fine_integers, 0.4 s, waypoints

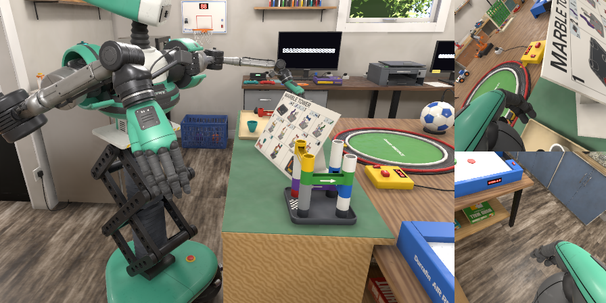R 560 -349 1074, -8 33 -94, 85 -47 -24, 96, tips 15 -12 123, 21 106 124, 4 106 125, -13 107 122, -28 104 102. L 295 699 928, 0 -1 -100, -100 2 0, 47, tips 15 -16 124, 24 -78 126, 6 -77 125, -10 -40 66, -21 -39 60. Base. Camera 976 -720 1338, -57 73 -38, 79 61 0
56007,-34888,107354,-24391,-13794,-1418,9600,1494,-1205,12306,2111,10565,12424,395,10633,12532,-1254,10669,12162,-2815,10437,10222,29505,69902,92764,21951,-22451,84,4674,1466,-1576,12406,2400,-7763,12576,628,-7737,12485,-961,-4044,6615,-2097,-3888,5957,0,0,0

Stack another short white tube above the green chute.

56024,-34907,107379,-24393,-13798,-1424,9600,1492,-1200,12307,2112,10562,12425,393,10631,12533,-1256,10666,12164,-2815,10434,10224,28216,71409,82702,21948,-22419,-37,4670,1472,-1583,12407,2398,-7767,12574,631,-7811,12481,-965,-4054,6555,-2074,-3881,5959,0,-4,0
